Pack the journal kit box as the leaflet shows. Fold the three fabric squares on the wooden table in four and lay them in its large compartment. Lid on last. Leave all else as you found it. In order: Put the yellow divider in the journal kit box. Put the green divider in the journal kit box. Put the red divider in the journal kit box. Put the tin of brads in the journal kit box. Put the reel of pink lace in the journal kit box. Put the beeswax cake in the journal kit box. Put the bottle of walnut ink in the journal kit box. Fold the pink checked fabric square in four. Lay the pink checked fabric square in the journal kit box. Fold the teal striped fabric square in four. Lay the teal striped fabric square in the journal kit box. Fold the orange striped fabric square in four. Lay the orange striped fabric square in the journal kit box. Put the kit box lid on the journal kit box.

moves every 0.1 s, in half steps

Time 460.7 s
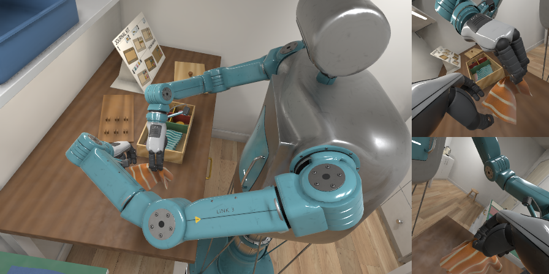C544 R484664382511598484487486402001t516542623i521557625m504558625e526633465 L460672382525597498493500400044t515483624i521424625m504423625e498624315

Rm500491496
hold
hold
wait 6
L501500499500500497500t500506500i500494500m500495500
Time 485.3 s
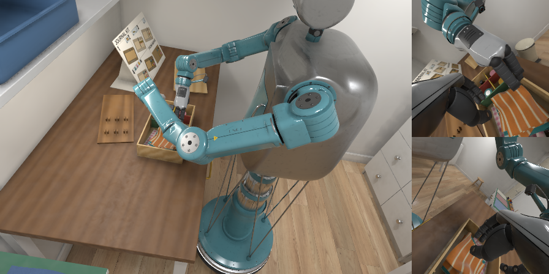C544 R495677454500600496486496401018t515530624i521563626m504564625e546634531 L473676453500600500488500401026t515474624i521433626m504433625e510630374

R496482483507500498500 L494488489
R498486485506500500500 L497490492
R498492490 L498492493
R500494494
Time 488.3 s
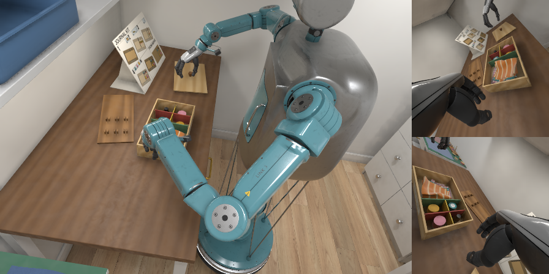C544 R497668529500600500407500464046t515516624i521577626m504577625e584601561 L475671398500600500548500412026t515474624i521433626m504433625e529630322

R492500592501532499500 L514502443500482500500
R490500591501532501500 L516502444499482499500
R492500587501530501500 L514502445499482499500
R494500575501526501500 L512502454500484500500
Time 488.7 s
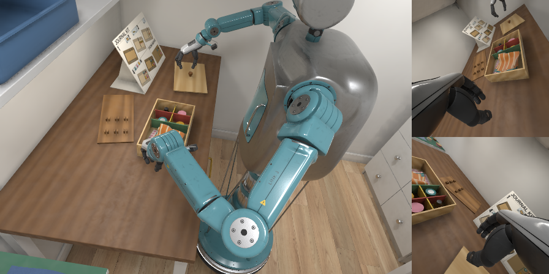C544 R495668548500600500401500486046t515516624i521577626m504577625e586596562 L478671386500600500560500420026t515474624i521433626m504433625e537627313

R494500560500520500500 L509502463500488500500
R496502540501514499500 L507502474500492500500
R497500524501508499500 L503500484500496500500
R499500513501504501500
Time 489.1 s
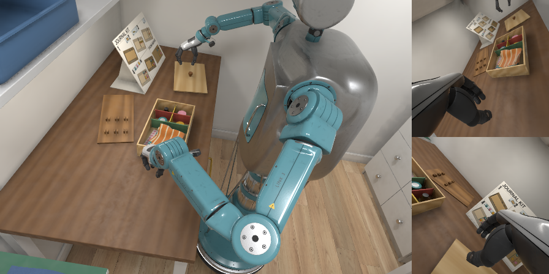C544 R494668556501600500400501495046t515516624i521577626m504577625e586596562 L479671381500600500564500423026t515474624i521433626m504433625e541624308

L500500497
hold
hold
B500499500
B498491500
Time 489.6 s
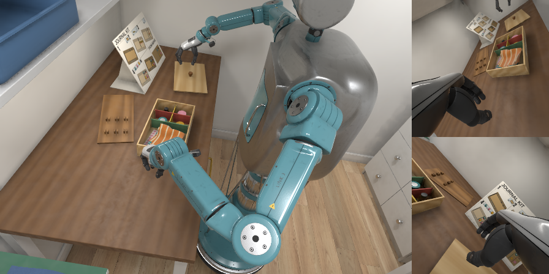C544 R494668556500600501400500495046t515516624i521577626m504577625e586595562 L479671381500600500564500423026t515474624i521433626m504433625e541624308

B495478500
B492463500
B489452500
B488447500
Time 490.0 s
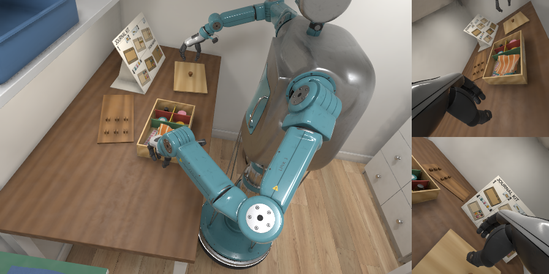C544 R499668570500600501400500495046t515516624i521577626m504577625e591595576 L484671395500600500564500423026t515474624i521433626m504433625e546624322

R500500500 B488449499
B490456499
B493467500
B496482500
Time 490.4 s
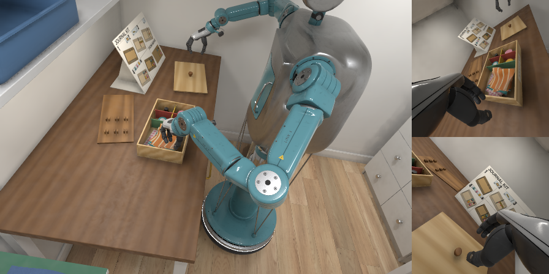C544 R506669590500600500400500495046t515516624i521577626m504577625e598596595 L491671415500600500564500423026t515474624i521433626m504433625e553624341

hold
hold
hold
hold
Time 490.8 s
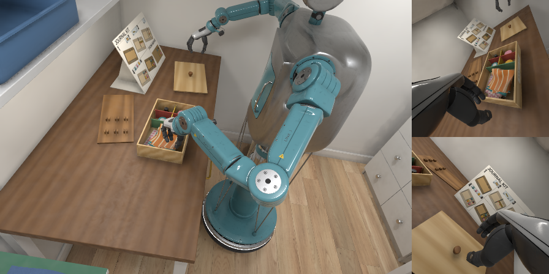C544 R506668590500600501400500495046t515516624i521577626m504577625e598596596 L491671415500600500564500423026t515474624i521433626m504433625e553624342

hold
hold
hold
hold
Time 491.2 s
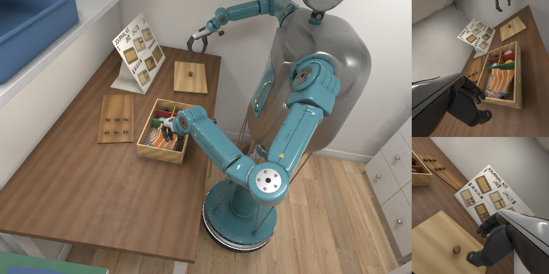C544 R507668591500600501400500495046t515516624i521577626m504577625e598596596 L491671416500600500564500423026t515474624i521433626m504433625e553624342

hold
hold
hold
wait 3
R500504500t500501500m500499500
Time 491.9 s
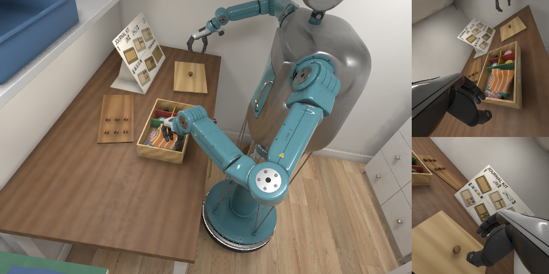C544 R507668591500600501400500495046t515516624i521577626m504577625e598596596 L491671416500600500564500423026t515474624i521433626m504433625e553624343

R497508500
R497516500
R494522500
R492532500500498500500
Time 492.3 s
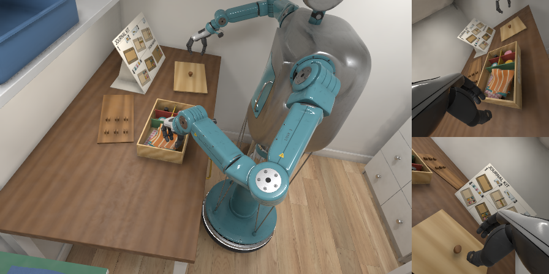C544 R506672591500600501400500495044t515517624i521577626m504576625e597598596 L491671416500600500564500423026t515474624i521433626m504433625e553624343

R490538502
R489544501
R489546501
R489546501500498500500
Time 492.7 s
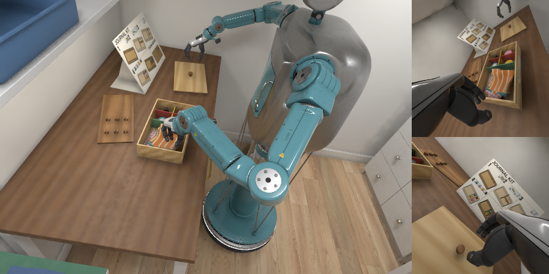C544 R504680591500600500400500495044t515517624i521577626m504576625e595606594 L491671416500600500564500423026t515474624i521433626m504433625e553624343

R490544502
R490544502
R492546500
R494546500499498501500
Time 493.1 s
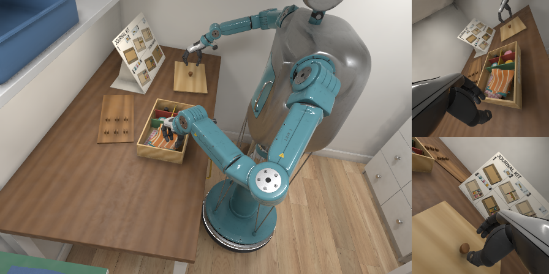C544 R502690591500600500400500494044t515517624i521577626m504576625e591614591 L491671416500600500564500423026t515474624i521433626m504433625e553624343

R496546502
R497544500500500500500
R499542499
R500536500
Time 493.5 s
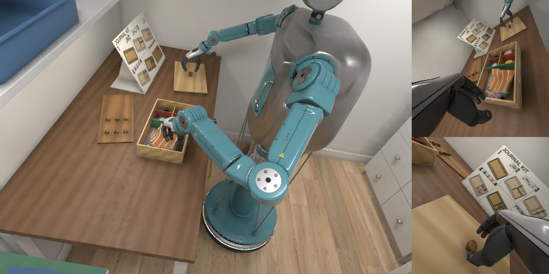C544 R501700591500600500400500493044t515517624i521577626m504576625e589620588 L491671416500600500564500423026t515474624i521433626m504433625e553624343

R500528500
R500520500
R500512500
hold
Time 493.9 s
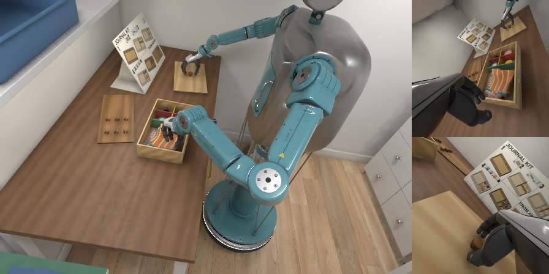C544 R501704591500600500400500493044t515517624i521577626m504576625e588623587 L491671416500600500564500423026t515474624i521433626m504433625e553624343

hold
hold
Rt500505500i500494500m500495500
hold
Rt500505500i500494500m500495500
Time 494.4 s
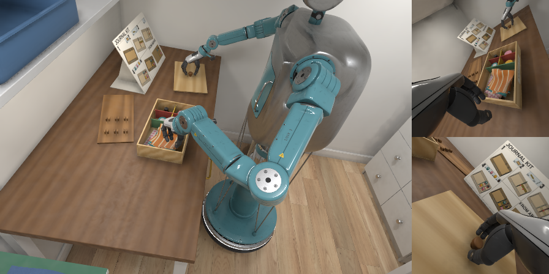C544 R501704591500600500400500493036t515521625i521572626m504572625e588623587 L491671416500600500564500423026t515474624i521433626m504433625e553624343

Rt500504500i500494500m500495500
Rt500504500i500494500m500495500
Rt500504500i500493500m500495500
Rt500505500i500493500m500495500
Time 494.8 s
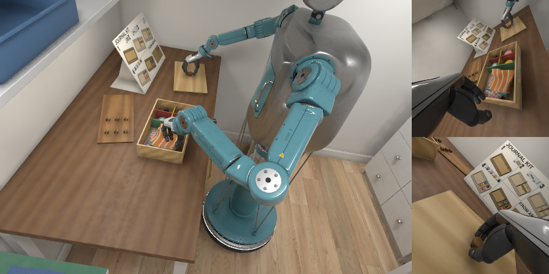C544 R501704591500600500400500493025t515526625i521564626m504566626e588623587 L491671416500600500564500423026t515474624i521433626m504433625e553624343

Rt500505500i500493500m500495500
Rt500505500i500498500m500494500
Rt500500499i500499499m500494500
Rt500503499i500495498m500499499
Rt501516496i499486496m500496498
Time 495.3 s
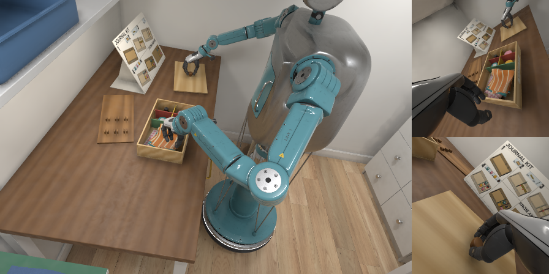C544 R501704591500600500400500493020t515526625i521562626m504561626e588623587 L491671416500600500564500423026t515474624i521433626m504433625e553624343

Rt503527491i499481493m500493496
Rt503528490i499481493m500492496
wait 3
Rt503527490i498481493m501492497
Rt503528489i498480492
Rt503529489
Ri500479491m501491496
